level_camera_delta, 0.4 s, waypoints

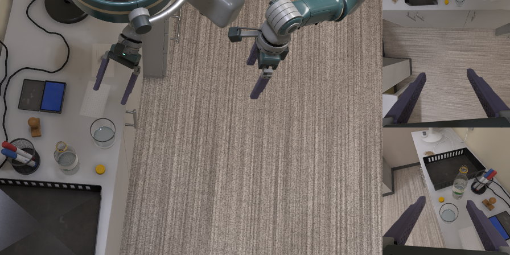R -132 1556 679, -34 64 -69, -87 6 48, 80. L 222 1229 585, -11 99 -12, -4 11 99, 80. Camera 1844, 6 94 35, 100 -6 0

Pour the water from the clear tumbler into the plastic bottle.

R494501514503502505500 L500500500
